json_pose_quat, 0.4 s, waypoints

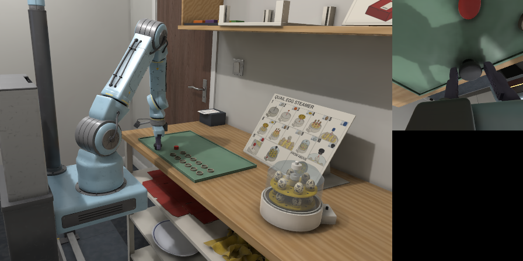R 388 242 30, 0 0 -100, -34 -94 0, 45. Base. Camera -208 -975 514, 53 80 -30, 84 -54 4
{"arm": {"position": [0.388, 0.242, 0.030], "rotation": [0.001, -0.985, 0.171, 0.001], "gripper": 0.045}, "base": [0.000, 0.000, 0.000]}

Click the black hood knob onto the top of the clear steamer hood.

{"arm": {"position": [0.387, 0.240, 0.029], "rotation": [0.001, -0.985, 0.172, 0.000], "gripper": 0.038}}
